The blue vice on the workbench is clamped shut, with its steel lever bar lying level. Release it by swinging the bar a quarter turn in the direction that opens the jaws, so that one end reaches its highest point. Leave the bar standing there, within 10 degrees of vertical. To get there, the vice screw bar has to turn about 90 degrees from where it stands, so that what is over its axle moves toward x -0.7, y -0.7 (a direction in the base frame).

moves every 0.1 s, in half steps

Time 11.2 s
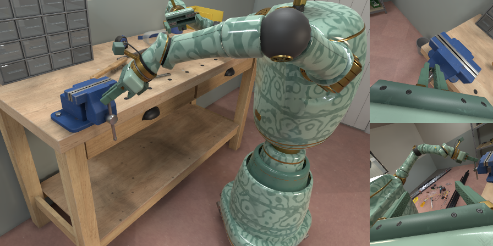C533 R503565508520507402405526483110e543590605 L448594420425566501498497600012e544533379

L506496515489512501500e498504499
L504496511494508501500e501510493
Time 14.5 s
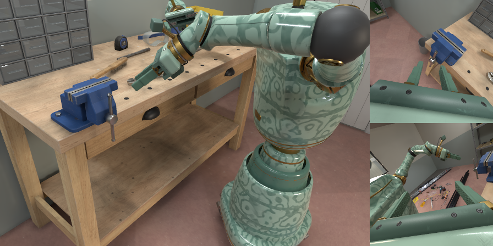C533 R503565509520507402405526483110e543590605 L470579417425566502503501600040e561529365

hold
hold
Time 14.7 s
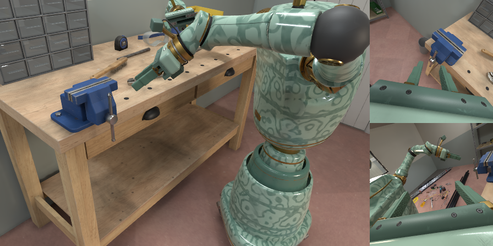C533 R503565509520507402405526483110e543590605 L470579417425566502503501600040e561529365

hold
hold
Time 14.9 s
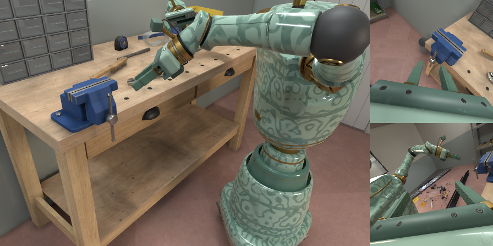C533 R503565509520507402405526483110e543590605 L470579417425566502503501600040e561529365

hold
hold
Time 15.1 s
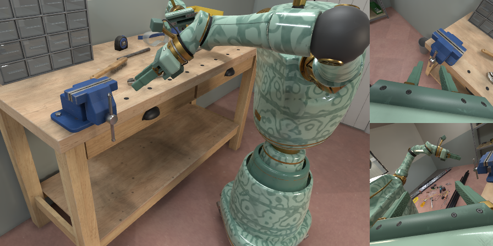C533 R503565509520507402405526483110e543590605 L470579417425566502503501600040e561529365

done
